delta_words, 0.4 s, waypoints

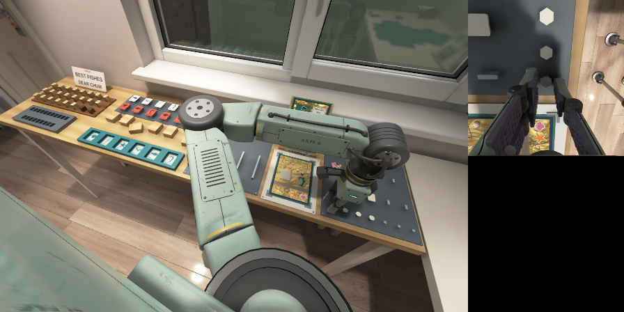R 285 520 251, 0 100 0, -33 0 -95, 19. Base. Camera 548, 0 77 64, 100 0 0

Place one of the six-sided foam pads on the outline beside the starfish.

R up 2 close 8 B500500500
